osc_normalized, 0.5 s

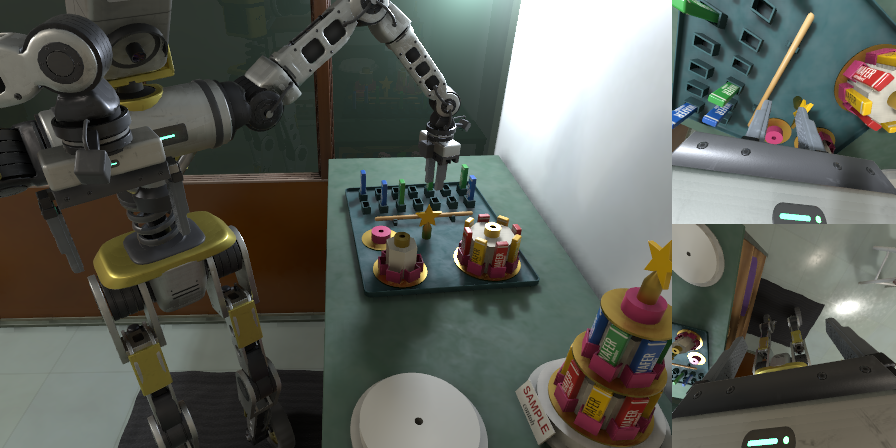R 389 -108 1220, 0 0 -100, 0 -100 0, 110. L 164 637 960, -1 -2 -100, 98 -22 0, 35. Base. Camera 887 -159 1525, -69 47 -55, 57 82 -2

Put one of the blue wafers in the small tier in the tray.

[0.000, 0.000, 0.000, 0.000, 0.000, 0.000, -1.00, -0.677, -0.223, -0.041, -0.151, 0.048, -0.431, 0.37, 0.000, 0.000, 0.000]
